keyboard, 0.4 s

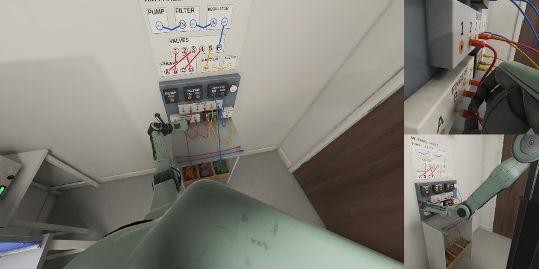R -132 758 676, 9 81 57, 97 -21 15, 0, tips 21 42 129, 25 66 132, 8 54 76, -14 52 67. Base. Head -65 52. Camera 1625, 0 79 62, 100 0 0

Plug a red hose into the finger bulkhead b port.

> a2 r5 w1 thumb 1 4 -2 index 1 -4 -3
